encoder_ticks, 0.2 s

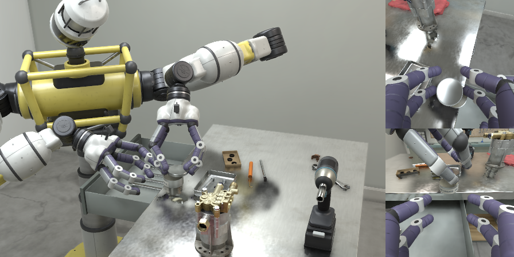R joints 68 19 -71 132 -147 67 -40, 552 199 163, 48 77 -42, 85 -53 0, 92, tips 29 -59 235, 29 59 234, -29 60 235, -29 -58 234. L joints -40 119 61 135 -99 63 -26, 640 308 228, 62 -16 -77, -24 -97 1, 47, tips 29 39 232, 29 -33 231, -29 -47 234, -29 48 233. Torso joints 446. Camera 2104 70 1045, -89 18 -41, 21 98 -3
2824,2267,1237,3544,370,2805,1589,92,29,-59,235,29,59,234,-29,60,235,-29,-58,234,1591,3406,2737,3588,921,2766,1749,47,29,39,232,29,-33,231,-29,-47,234,-29,48,233,446

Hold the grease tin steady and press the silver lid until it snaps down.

2825,2267,1238,3544,372,2806,1588,92,29,-59,235,29,60,234,-29,59,235,-29,-59,234,1591,3408,2736,3589,918,2768,1753,46,29,38,232,29,-33,231,-29,-32,231,-29,33,230,446
